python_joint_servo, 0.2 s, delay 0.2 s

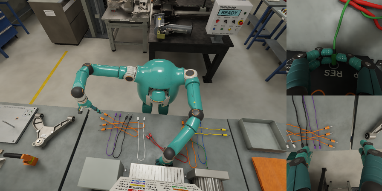R joints 7 102 21 100 -76 104 -74, 343 -503 1083, -1 0 -100, 0 -100 0, 126, tips 0 -75 146, 12 74 147, -12 74 147. L joints 98 25 -94 49 -79 67 132, 620 57 859, 10 -5 -99, 2 100 -5, 6, tips 0 12 127, 12 -11 129, -12 -12 130. Torso joints 472. Base. Camera 825 -68 1972, -60 -5 -80, -8 100 0
right.servo_j([0.120, 1.775, 0.364, 1.747, -1.319, 1.821, -1.285])
right.gripper.move(0.126)
right.move_thumb(0.000, -0.075, 0.146)
right.move_index(0.012, 0.074, 0.147)
right.move_middle(-0.012, 0.074, 0.147)
left.servo_j([1.707, 0.442, -1.636, 0.854, -1.371, 1.173, 2.297])
left.gripper.move(0.006)
left.move_thumb(0.000, 0.012, 0.127)
left.move_index(0.012, -0.011, 0.129)
left.move_middle(-0.012, -0.012, 0.130)
torso.move(0.472)
base.move(0.000, 0.000, 0.000)

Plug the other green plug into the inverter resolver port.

right.servo_j([0.126, 1.794, 0.335, 1.739, -1.306, 1.800, -1.292])
left.servo_j([1.699, 0.384, -1.620, 0.716, -1.353, 1.195, 2.215])
left.gripper.move(0.000)
left.move_thumb(0.000, -0.004, 0.117)
left.move_index(0.012, 0.004, 0.121)
left.move_middle(-0.012, 0.003, 0.122)
